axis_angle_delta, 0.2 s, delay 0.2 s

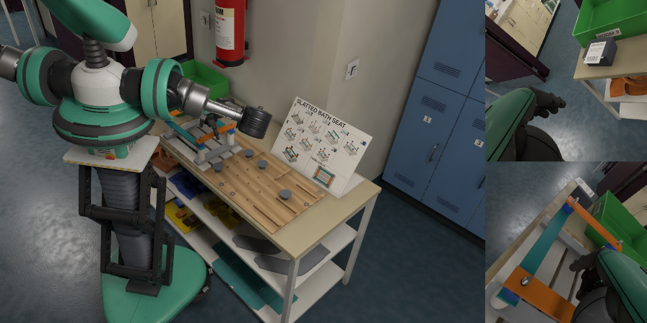R 371 -244 174, 5 -2 -100, 61 79 2, 71, tips 15 -11 123, 15 106 124, 6 44 76, -10 40 66, -22 39 60. L 328 378 331, 0 0 -100, -100 -1 0, 96, tips 15 12 123, 21 -106 124, 4 -106 125, -13 -107 122, -28 -104 102. Base. Camera -1022 -634 1220, 75 13 -65, 18 -98 2

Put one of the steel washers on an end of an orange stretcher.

right position: -0.2 -0.3 0.7; rotation: 0.14 0.03 -0.99 3.4; gripper: 5.1; thumb: 0.1 1.6 0.0; index: 0.0 -1.1 0.2; middle: 0.0 0.0 -0.2; ring: 0.0 0.0 0.0; little: 0.0 0.0 0.0
left position: 0.0 0.0 0.0
base: 0.0 0.0 0.0
